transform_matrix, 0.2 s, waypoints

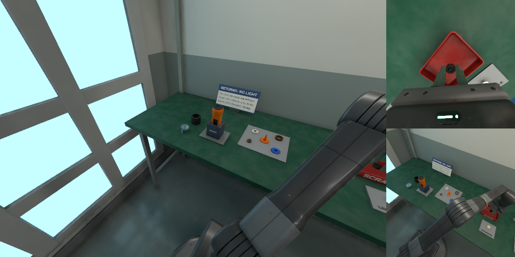R 613 -375 50, 0 0 -100, -68 -73 0, 23. Base. Camera -95 45 512, 67 43 -60, 54 -84 0
matrix: 0.732 -0.682 -0.001 0.613 -0.682 -0.732 0.003 -0.375 -0.003 -0.002 -1.000 0.050; gripper: 0.023
base: 0.000 0.000 0.000

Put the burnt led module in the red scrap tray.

matrix: 0.732 -0.682 0.001 0.613 -0.682 -0.732 0.002 -0.376 -0.001 -0.002 -1.000 0.028; gripper: 0.020
